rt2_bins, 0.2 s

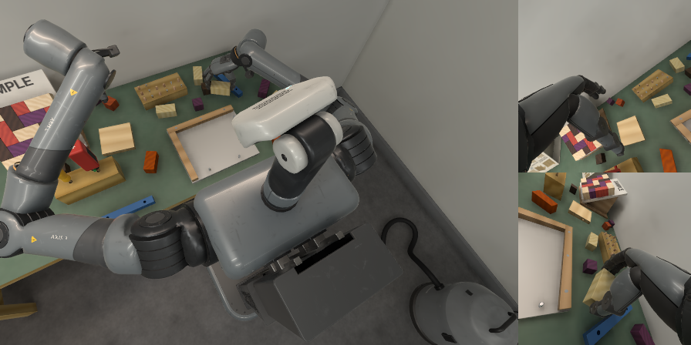R 598 -140 108, 2 2 -100, 54 84 3, 68, tips 17 5 124, 27 89 125, 6 89 125, -13 42 57. L 564 223 332, 0 0 -100, -100 0 0, 96, tips 17 13 122, 29 -106 123, 6 -107 125, -13 -41 67. Base. Camera -43 147 905, 30 -28 -91, -49 -87 10

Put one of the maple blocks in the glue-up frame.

0 111 160 128 129 128 156 115 128 128 128 128 128 128 128 128 128 128 128 128 128 128 128 128 128 128 0 128 128 128 128 128 128 128 128 128 128 128 128 128 128 128
